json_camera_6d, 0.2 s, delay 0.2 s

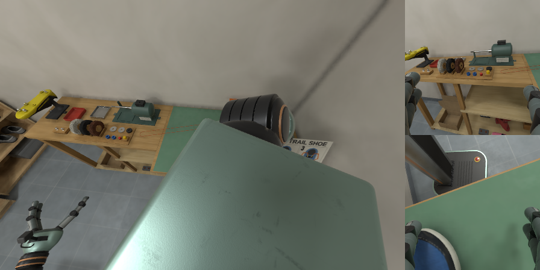R 18 160 824, -6 84 54, -92 -25 30, 126, tips 0 -75 146, 12 74 147, -12 74 147. L -538 260 515, -20 -71 68, 97 -2 26, 126, tips 0 75 145, 12 -74 147, -12 -74 147. Base. Head -62 57. Camera 1649, 0 -54 -84
{"right": {"position": [0.018, 0.160, 0.824], "rotation": [-0.385, 0.476, -0.791, -0.921, -0.254, 0.296], "gripper": 0.126, "thumb": [0.000, -0.075, 0.146], "index": [0.012, 0.074, 0.147], "middle": [-0.012, 0.074, 0.147]}, "left": {"position": [-0.538, 0.260, 0.515], "rotation": [0.167, -0.709, -0.685, 0.966, -0.020, 0.256], "gripper": 0.126, "thumb": [0.000, 0.075, 0.145], "index": [0.012, -0.074, 0.147], "middle": [-0.012, -0.074, 0.147]}, "base": [0.000, 0.000, 0.000], "head": [-1.089, 0.998]}

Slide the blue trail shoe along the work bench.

{"right": {"position": [0.103, 0.163, 0.825], "rotation": [-0.334, 0.822, -0.462, -0.931, -0.211, 0.297], "gripper": 0.126, "thumb": [0.000, -0.075, 0.146], "index": [0.012, 0.074, 0.147], "middle": [-0.012, 0.074, 0.147]}, "left": {"position": [-0.538, 0.260, 0.515], "rotation": [0.168, -0.708, -0.686, 0.966, -0.020, 0.257], "gripper": 0.126, "thumb": [0.000, 0.075, 0.145], "index": [0.012, -0.074, 0.147], "middle": [-0.012, -0.074, 0.147]}, "base": [0.000, 0.000, 0.000], "head": [-1.087, 0.999]}
